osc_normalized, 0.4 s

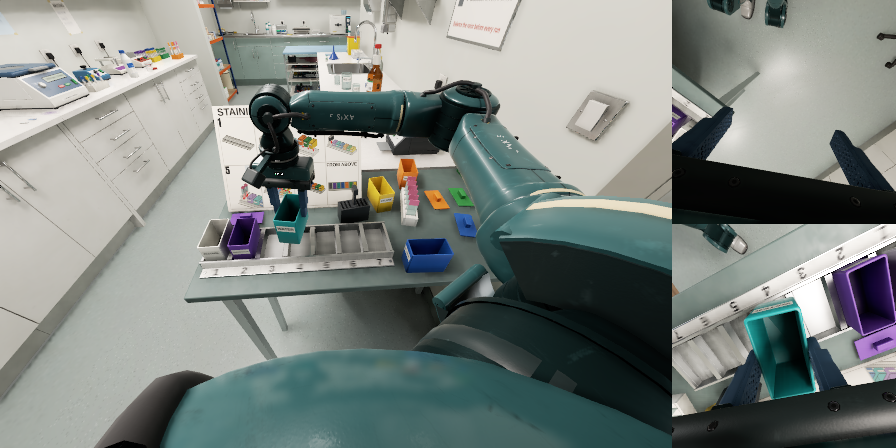R 467 -178 141, 0 0 -100, 67 75 0, 49. L 346 233 282, 0 0 -100, 0 100 0, 110. Base. Head -34 45. Camera 97 -46 470, 59 -40 -70, -57 -82 0

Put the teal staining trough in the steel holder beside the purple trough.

[0.194, 0.258, -0.166, -0.008, 0.005, 0.272, 0.21, 0.000, 0.000, 0.000, 0.000, 0.000, 0.000, -1.00, 0.000, 0.000, 0.000, 0.000, 0.000]
